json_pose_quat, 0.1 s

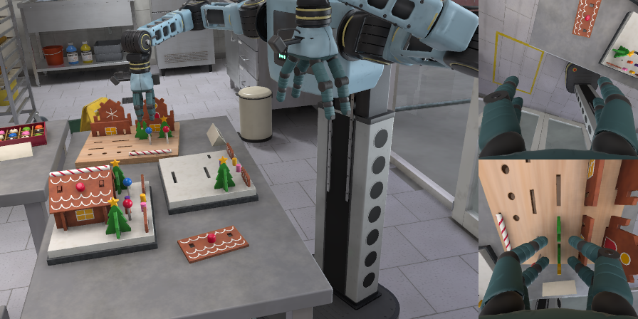R 396 -380 99, 0 1 -100, -47 -88 0, 29, tips 18 -23 131, 19 23 131, -19 23 131, -19 -23 131. L 358 327 301, 0 0 -100, 0 -100 0, 112, tips 19 66 131, 19 -66 131, -19 -66 131, -19 66 131. Base. Camera 916 945 563, -49 -77 -41, -83 56 -4
{"right": {"position": [0.396, -0.380, 0.099], "rotation": [0.003, -0.970, 0.244, 0.002], "gripper": 0.029, "thumb": [0.018, -0.023, 0.131], "index": [0.019, 0.023, 0.131], "middle": [-0.019, 0.023, 0.131], "ring": [-0.019, -0.023, 0.131]}, "left": {"position": [0.358, 0.327, 0.301], "rotation": [0.000, -1.000, 0.000, 0.000], "gripper": 0.112, "thumb": [0.019, 0.066, 0.131], "index": [0.019, -0.066, 0.131], "middle": [-0.019, -0.066, 0.131], "ring": [-0.019, 0.066, 0.131]}, "base": [0.000, 0.000, 0.000]}

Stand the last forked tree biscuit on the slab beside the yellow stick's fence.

{"right": {"position": [0.395, -0.379, 0.091], "gripper": 0.023, "thumb": [0.018, -0.019, 0.131], "index": [0.019, 0.018, 0.131], "middle": [-0.019, 0.018, 0.131], "ring": [-0.019, -0.019, 0.131]}}
